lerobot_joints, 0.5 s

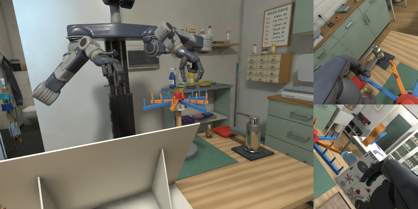R joints 45 50 -67 127 31 -83 28, 465 -88 322, 30 9 -95, 86 41 31, 37, tips 15 21 124, 24 72 125, 7 72 125, -10 40 66, -21 39 59. L joints 42 89 -80 106 58 -116 121, 483 231 322, 9 -7 -99, -42 -91 2, 37, tips 15 -21 124, 24 -73 125, 6 -73 125, -9 -40 66, -21 -39 59. Torso joints 711. Base. Camera 1178 -178 402, -92 32 -23, 34 94 -5
{"right_j1.pos": 44.6, "right_j2.pos": 50.0, "right_j3.pos": -66.7, "right_j4.pos": 126.8, "right_j5.pos": 31.0, "right_j6.pos": -83.0, "right_j7.pos": 28.4, "right_grip.pos": 38, "right_thumb_x.pos": 15.1, "right_thumb_y.pos": 20.5, "right_thumb_z.pos": 124.4, "right_index_x.pos": 24.2, "right_index_y.pos": 72.4, "right_index_z.pos": 125.3, "right_middle_x.pos": 6.5, "right_middle_y.pos": 72.3, "right_middle_z.pos": 125.3, "right_ring_x.pos": -9.6, "right_ring_y.pos": 40.0, "right_ring_z.pos": 66.2, "right_little_x.pos": -21.5, "right_little_y.pos": 39.4, "right_little_z.pos": 59.4, "left_j1.pos": 41.6, "left_j2.pos": 89.3, "left_j3.pos": -80.4, "left_j4.pos": 106.0, "left_j5.pos": 57.7, "left_j6.pos": -115.6, "left_j7.pos": 121.2, "left_grip.pos": 39, "left_thumb_x.pos": 15.1, "left_thumb_y.pos": -20.8, "left_thumb_z.pos": 124.5, "left_index_x.pos": 23.8, "left_index_y.pos": -72.8, "left_index_z.pos": 125.2, "left_middle_x.pos": 6.5, "left_middle_y.pos": -72.8, "left_middle_z.pos": 125.0, "left_ring_x.pos": -9.5, "left_ring_y.pos": -40.1, "left_ring_z.pos": 66.0, "left_little_x.pos": -21.5, "left_little_y.pos": -39.4, "left_little_z.pos": 59.3, "t1.pos": 710.8, "forward.pos": 0.0, "left.pos": 0.0, "turn_left.pos": 0.0}

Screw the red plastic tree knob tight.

{"right_j1.pos": 46.4, "right_j2.pos": 49.4, "right_j3.pos": -66.9, "right_j4.pos": 127.4, "right_j5.pos": 31.7, "right_j6.pos": -82.3, "right_j7.pos": 26.9, "right_grip.pos": 38, "right_thumb_x.pos": 15.3, "right_thumb_y.pos": 21.1, "right_thumb_z.pos": 124.4, "right_index_x.pos": 24.2, "right_index_y.pos": 72.3, "right_index_z.pos": 125.2, "right_middle_x.pos": 6.6, "right_middle_y.pos": 72.4, "right_middle_z.pos": 125.2, "right_ring_x.pos": -9.6, "right_ring_y.pos": 40.0, "right_ring_z.pos": 66.3, "right_little_x.pos": -21.3, "right_little_y.pos": 39.4, "right_little_z.pos": 59.1, "left_j1.pos": 19.8, "left_j2.pos": 101.5, "left_j3.pos": -97.0, "left_j4.pos": 84.8, "left_j5.pos": 78.9, "left_j6.pos": -113.3, "left_j7.pos": 139.6, "left_grip.pos": 39, "left_thumb_x.pos": 15.2, "left_thumb_y.pos": -20.6, "left_thumb_z.pos": 124.5, "left_index_x.pos": 23.8, "left_index_y.pos": -73.1, "left_index_z.pos": 125.2, "left_middle_x.pos": 6.5, "left_middle_y.pos": -72.9, "left_middle_z.pos": 125.0, "left_ring_x.pos": -9.7, "left_ring_y.pos": -40.1, "left_ring_z.pos": 66.3, "left_little_x.pos": -21.3, "left_little_y.pos": -39.4, "left_little_z.pos": 59.3, "t1.pos": 710.5, "forward.pos": 0.1, "left.pos": 0.1, "turn_left.pos": 0.0}
